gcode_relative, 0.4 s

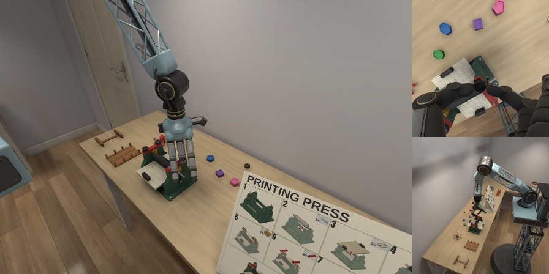R 574 -79 144, 0 0 -100, -69 -72 0, 24, tips 0 -25 158, 30 124 157, 0 22 160, -30 121 160. Base. Camera 148 -519 640, 66 50 -56, 58 -81 -3

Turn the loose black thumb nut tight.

G91 G1 X1.0 Y-0.7 Z-0.6 A-0.1 B0.1 C39.0 S24.1
